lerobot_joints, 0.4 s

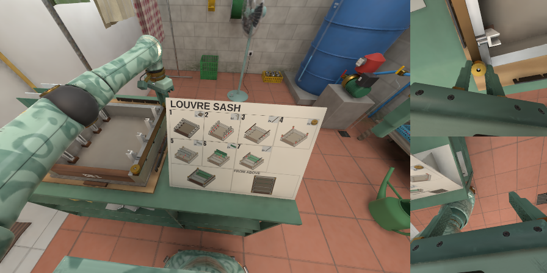R joints 158 73 -117 117 164 -134 94, 401 -364 1058, -1 -1 -100, -1 -100 1, 110. L joints 95 19 -69 43 112 -119 -147, 685 233 870, -1 -2 -100, 48 88 -2, 26. Torso joints 215. Base. Head 5 50. Camera 199 7 1243, 64 6 -77, 9 -100 0
{"right_j1.pos": 158.1, "right_j2.pos": 72.8, "right_j3.pos": -117.5, "right_j4.pos": 116.8, "right_j5.pos": 164.5, "right_j6.pos": -134.3, "right_j7.pos": 93.9, "right_grip.pos": 100, "left_j1.pos": 95.2, "left_j2.pos": 18.8, "left_j3.pos": -68.7, "left_j4.pos": 42.9, "left_j5.pos": 111.8, "left_j6.pos": -118.5, "left_j7.pos": -147.1, "left_grip.pos": 24, "t1.pos": 214.7, "forward.pos": 0.0, "left.pos": 0.0, "turn_left.pos": 0.0, "pan.pos": 5.4, "tilt.pos": 49.9}

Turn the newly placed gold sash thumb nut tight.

{"right_j1.pos": 158.2, "right_j2.pos": 72.8, "right_j3.pos": -117.5, "right_j4.pos": 116.8, "right_j5.pos": 164.5, "right_j6.pos": -134.2, "right_j7.pos": 93.9, "right_grip.pos": 100, "left_j1.pos": 94.7, "left_j2.pos": 18.6, "left_j3.pos": -67.3, "left_j4.pos": 42.7, "left_j5.pos": 110.9, "left_j6.pos": -119.3, "left_j7.pos": -157.5, "left_grip.pos": 0, "t1.pos": 214.5, "forward.pos": 0.0, "left.pos": 0.0, "turn_left.pos": 0.0, "pan.pos": 5.4, "tilt.pos": 49.9}
